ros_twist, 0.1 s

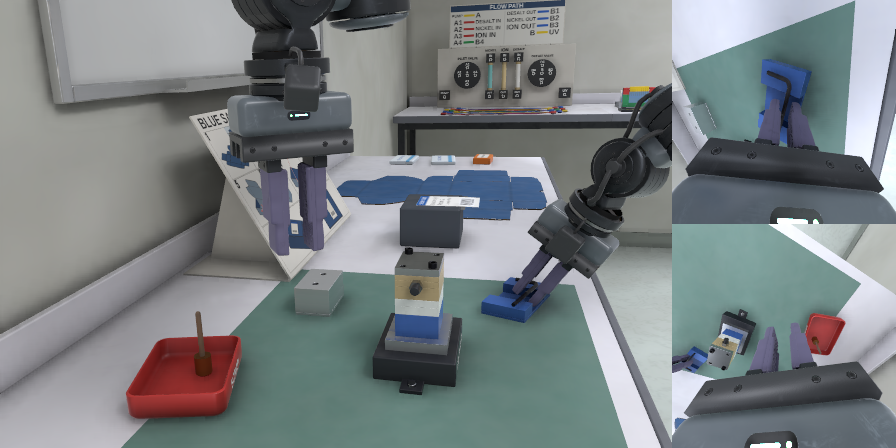R 643 -186 192, 0 0 -100, 66 -75 0, 21. L 294 6 26, -13 -51 -85, 25 81 -52, 15. Camera 1101 21 340, -90 -33 -27, -34 94 -4

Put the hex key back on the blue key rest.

right_twist: {linear: {x: 0.000, y: 0.000, z: 0.000}, angular: {x: 0.00, y: 0.00, z: 0.00}}
right_gripper: {position: 0.021}
left_twist: {linear: {x: 0.016, y: 0.057, z: 0.080}, angular: {x: 0.00, y: 0.00, z: 0.00}}
left_gripper: {position: 0.015}
